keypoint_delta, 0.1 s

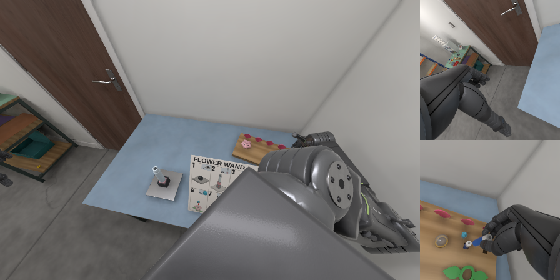R 439 599 422, -20 98 6, 65 9 76, 6, tips 13 29 104, 20 47 105, 5 48 105, -8 33 50, -18 34 45. L -507 316 161, 0 100 0, 70 0 -71, 81, tips 13 10 103, 18 -89 104, 3 -90 105, -11 -90 102, -24 -88 86. Base. Head -44 51. Camera 742, 0 78 62, 100 0 0

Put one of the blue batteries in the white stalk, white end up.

R454473516460484500449488491t500513496i499493498m500493497r500501498l500500499 L500500500500500501500500501 B500500500
